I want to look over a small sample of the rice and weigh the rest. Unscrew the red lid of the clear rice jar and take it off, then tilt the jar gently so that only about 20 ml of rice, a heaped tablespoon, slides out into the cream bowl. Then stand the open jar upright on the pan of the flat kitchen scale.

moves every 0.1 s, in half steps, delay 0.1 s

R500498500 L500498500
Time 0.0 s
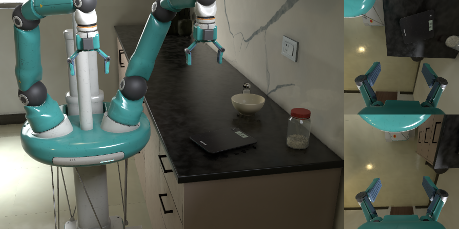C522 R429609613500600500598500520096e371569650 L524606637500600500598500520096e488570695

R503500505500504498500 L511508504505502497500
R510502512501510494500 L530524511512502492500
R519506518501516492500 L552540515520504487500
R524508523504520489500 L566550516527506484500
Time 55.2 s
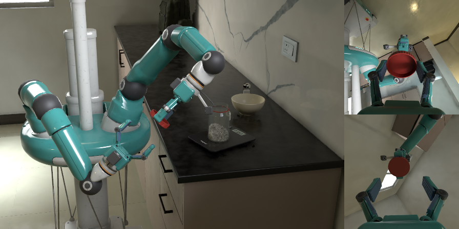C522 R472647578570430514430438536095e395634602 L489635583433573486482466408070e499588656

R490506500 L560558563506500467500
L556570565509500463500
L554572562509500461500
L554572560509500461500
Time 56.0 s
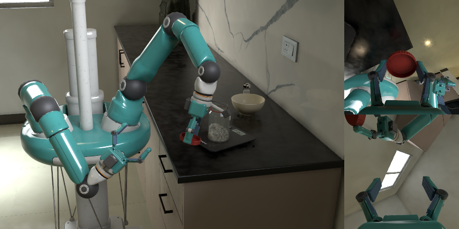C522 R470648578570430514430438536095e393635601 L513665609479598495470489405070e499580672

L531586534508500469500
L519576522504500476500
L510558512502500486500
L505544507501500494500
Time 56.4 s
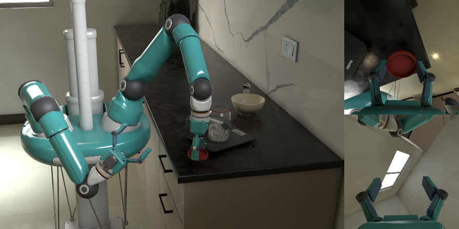C522 R470649578570430514430438536095e393636601 L519682616499600499469499405070e501581671

L502536502
L500524502
hold
L498502502
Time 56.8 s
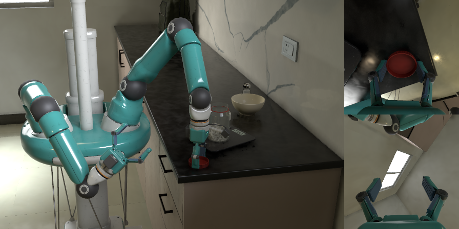C522 R470648578570430514430438536095e393635601 L520689616500600500469500405070e503584668

hold
hold
L500498500
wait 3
L500498500500500500500
hold
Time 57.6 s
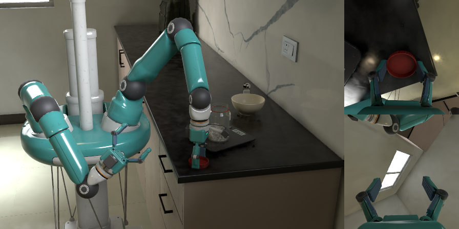C522 R470648578570430514430438536095e393636601 L520689616500600500469500405070e503584668

hold
hold
L500498502500500500520
hold
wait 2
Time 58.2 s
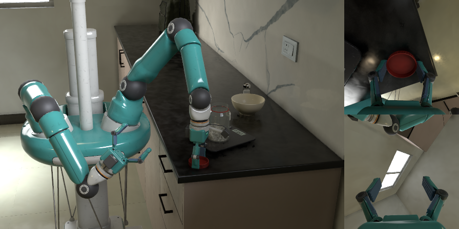C522 R470648578570430514430438536095e393636601 L520689616500600500469500405072e503584668

hold
hold
L500492500498500500506
L500476502
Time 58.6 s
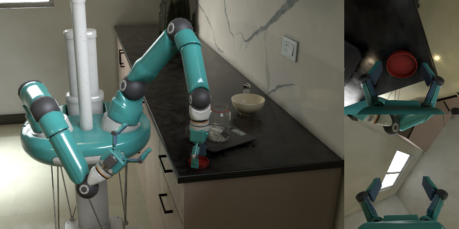C522 R470648578570430514430438536095e393636601 L520689616500600500469500405090e503584668

L497458504
L495436507
L492420509
L490414512
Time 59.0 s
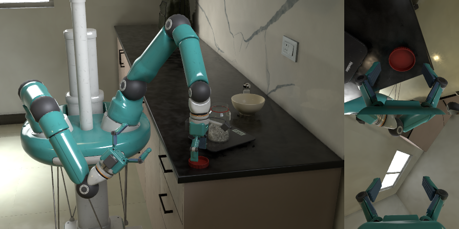C522 R470648578570430514430438536095e393636601 L519681617501600499469500405096e500580672

L487420516
L489436514
L492456511
L495476507
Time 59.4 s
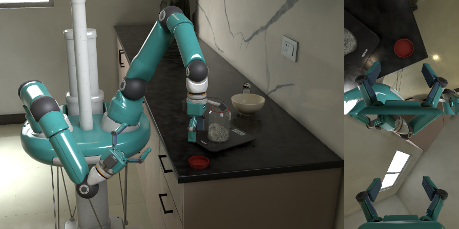C522 R470648578570430514430438536095e393636601 L517665619501600499469499405096e495575681

hold
hold
hold
hold
